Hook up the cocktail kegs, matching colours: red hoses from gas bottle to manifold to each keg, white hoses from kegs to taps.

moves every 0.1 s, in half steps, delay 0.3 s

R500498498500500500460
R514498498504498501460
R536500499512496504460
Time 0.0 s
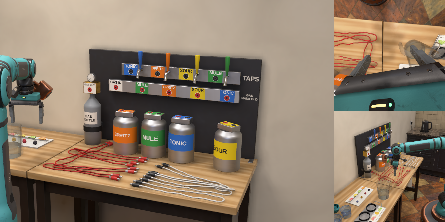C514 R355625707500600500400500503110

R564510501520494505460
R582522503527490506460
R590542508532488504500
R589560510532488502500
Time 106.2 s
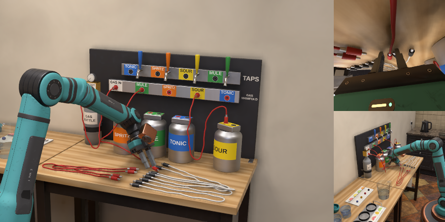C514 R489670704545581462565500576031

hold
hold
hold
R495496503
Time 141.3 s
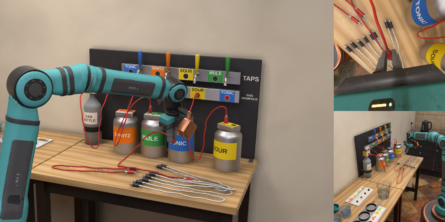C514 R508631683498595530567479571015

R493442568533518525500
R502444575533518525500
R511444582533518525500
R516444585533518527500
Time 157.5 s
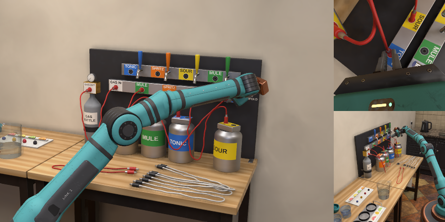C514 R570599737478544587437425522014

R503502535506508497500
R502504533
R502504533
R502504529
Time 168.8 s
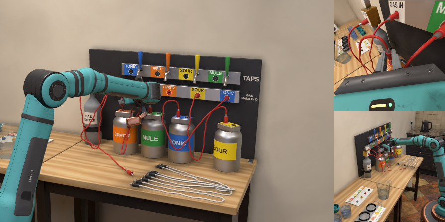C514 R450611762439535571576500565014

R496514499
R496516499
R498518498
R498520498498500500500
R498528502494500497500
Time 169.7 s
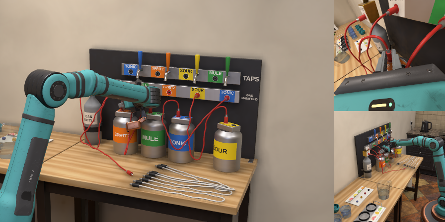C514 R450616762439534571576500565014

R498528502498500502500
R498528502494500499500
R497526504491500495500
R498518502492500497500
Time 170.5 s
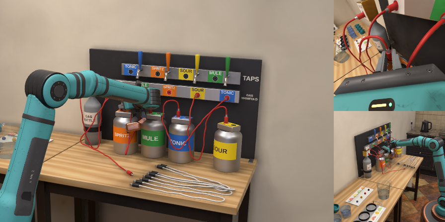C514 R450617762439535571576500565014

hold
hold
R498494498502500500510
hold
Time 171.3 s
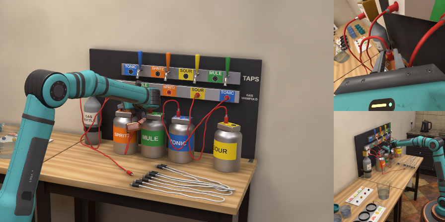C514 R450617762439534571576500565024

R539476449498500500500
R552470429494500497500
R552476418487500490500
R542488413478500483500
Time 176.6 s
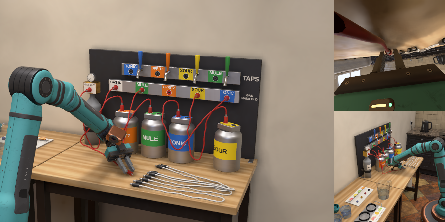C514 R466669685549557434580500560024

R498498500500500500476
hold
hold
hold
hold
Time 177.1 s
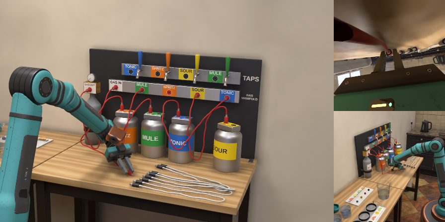C514 R466670685549557434580500560015

hold
R494478483
R490454472500498500500
R489426474496488499500
R493412491494476501500
R498410514490464503500
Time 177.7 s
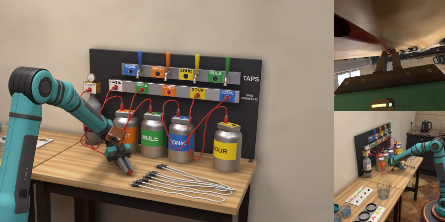C514 R466668684549557434580500560015

R502414531488460502500
R504420541488458500500
R506426547488458500500
R505428549488456500500
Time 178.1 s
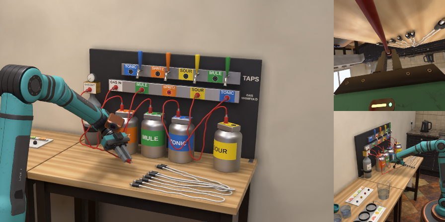C514 R465653683558555440570504571015

R507430553488456500500
R508430556486456500500
R508432558486458500500
R508434560486458500500
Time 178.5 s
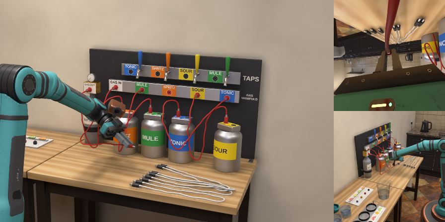C514 R466640692572551453549512587015

R508434560486458500500
R508436562486456498500
R507436564486456498500
R507438564486456498500
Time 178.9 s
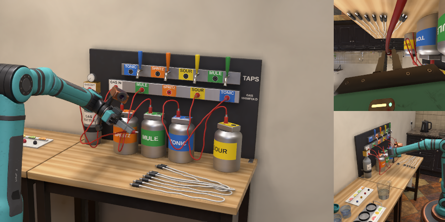C514 R468629703582548468525520595015

R507436564486458498500
R508438562486458498500
R508440562486458498500
R510442562486458496500
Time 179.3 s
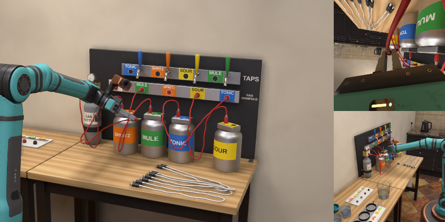C514 R470617715588546487499530595015

R510444562486458496500
R512446560486458496500
R512448558485458494500
R514452557485456494500
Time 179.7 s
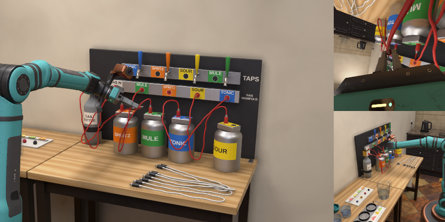C514 R472607726590544505476539589015

R515456555485458492500
R519460549487458492500
R522464545485458492500
R527470540485458492500
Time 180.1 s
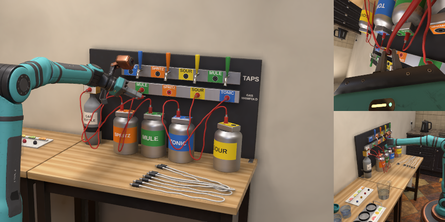C514 R474598737587543524455549575015

R534480535485458490500
R543492526486460488500
R554504516486460486500
R567520509484462486500
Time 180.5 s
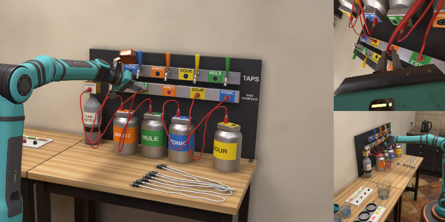C514 R479592746581542542441558556015

R578532507486464484500
R580536519488470484500
R574532537492476487500
R552518550
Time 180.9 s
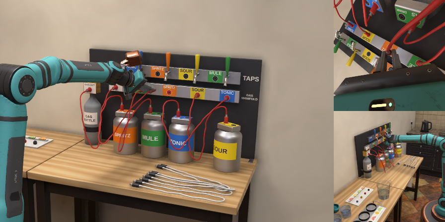C514 R489594749572540556435568534015

R531504551
R511496534
hold
R498494500500500500500
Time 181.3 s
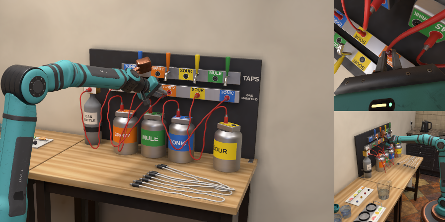C514 R502600756567539564436574522015

hold
hold
hold
hold
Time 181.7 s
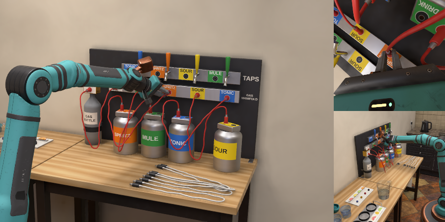C514 R503600759567538564437574522015

hold
hold
hold
hold
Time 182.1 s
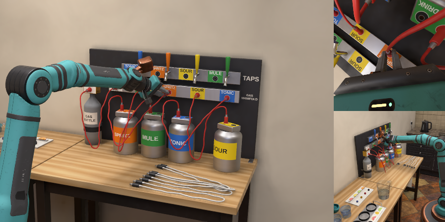C514 R503600759567539563436574522015

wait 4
R500496502500498498500
R501494506500496498500
R503494508
R503496508500498500500
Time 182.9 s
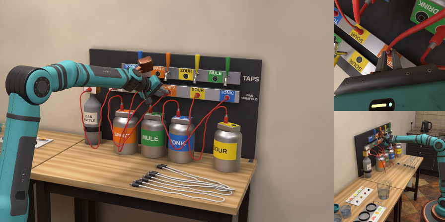C514 R503600759567539563436574522015

R503496510
R502498512
R502496514
R504496517502498500500
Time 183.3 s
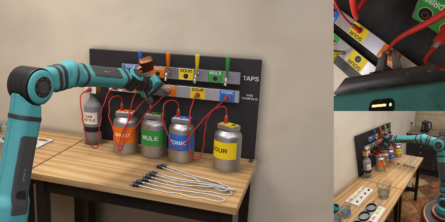C514 R503599761566538565437574521015

R507500525504496499500
R510502532506492497500
R508502529
R508502529
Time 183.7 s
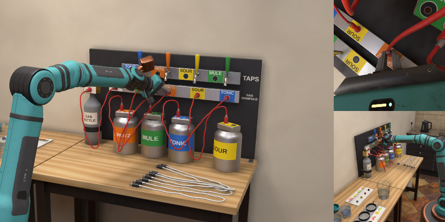C514 R504599763566539565436574521015

R508502529502498500500
R507502525500500500500
R505502521500496500500
R505502521504494499500
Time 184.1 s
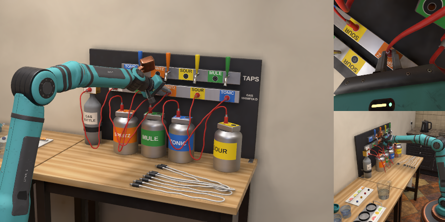C514 R505599765565537566437574521015

R502500514504494499500
R499498506502498500500
R498498500500500500500
R496496497498500500500
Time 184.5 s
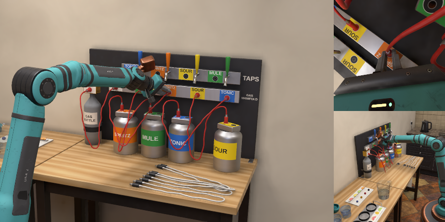C514 R505599765566538565436574521015

R497496495
hold
hold
R494496497500498500510
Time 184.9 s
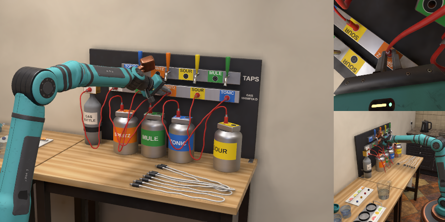C514 R505599765566538564437574521015

hold
R493494493
R482488481
R465478463
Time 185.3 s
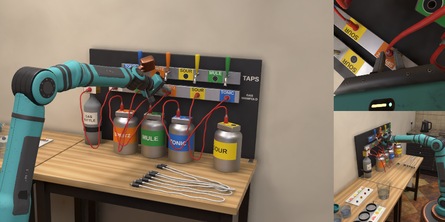C514 R505599765566538564437574521024

R448468440498500502492
R445466420494502501500
R463484400481502503500
R492504386469500506500
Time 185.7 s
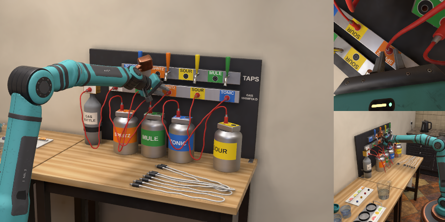C514 R502598763566539565436574520025

R520524384458498510500
R538532390456494512500
R550538400458492514500
R556540403460490515500
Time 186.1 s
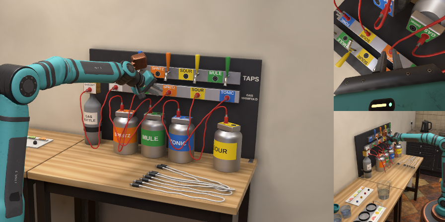C514 R496595743565548559435575511017

R562544406459486517500
R565546408461484517500
R569548411463482519500
R571550413465482519500
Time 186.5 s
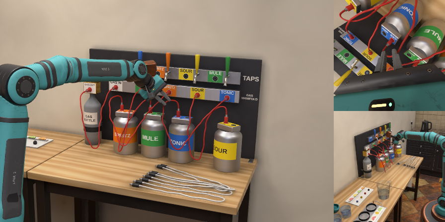C514 R504602727559565549429570491017

R573552413465480521500
R573554413467478522500
R573556413469476522500
R572558415469476522500
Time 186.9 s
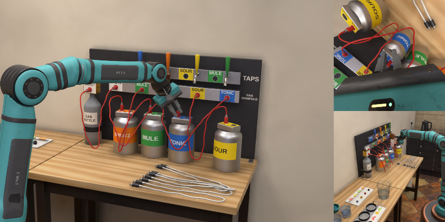C514 R518612709544583536424555466017

R570560415471476522500
R572564417470476524500
R570568419472476524500
R568572421475476523500
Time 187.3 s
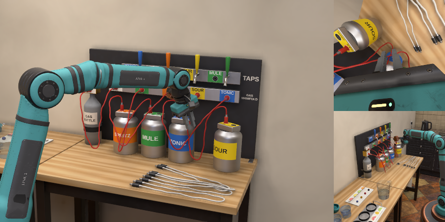C514 R530622696529592525424538447017

R563580426477476521500
R558586431479478519500
R546590448484482516500
R532590462488488512500
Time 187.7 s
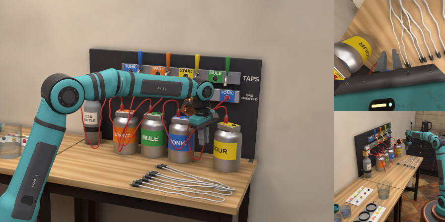C514 R544636679510599511431515429017

R513578480493494507500
R503562490
R498538498
hold
